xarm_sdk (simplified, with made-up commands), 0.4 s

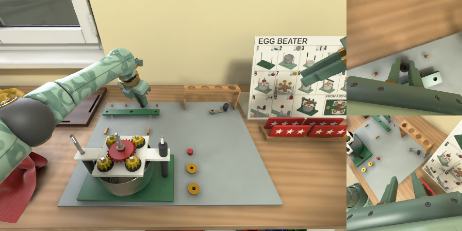R 540 -319 1092, 30 53 -79, 87 -50 0, 32. L 733 128 873, 29 -16 -94, -51 -86 -1, 18. Base. Head 0 42. Camera 193 0 1280, 74 0 -67, 0 -100 0
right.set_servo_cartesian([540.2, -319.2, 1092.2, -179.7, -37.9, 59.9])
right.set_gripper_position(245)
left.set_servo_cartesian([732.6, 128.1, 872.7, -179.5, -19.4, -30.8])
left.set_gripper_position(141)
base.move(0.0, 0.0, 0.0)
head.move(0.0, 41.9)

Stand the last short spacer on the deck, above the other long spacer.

right.set_servo_cartesian([540.1, -319.2, 1092.3, -179.7, -37.9, 59.9])
left.set_servo_cartesian([725.3, 130.0, 896.4, -179.5, -19.3, -31.1])
left.set_gripper_position(0)
base.move(0.0, 0.1, 0.0)
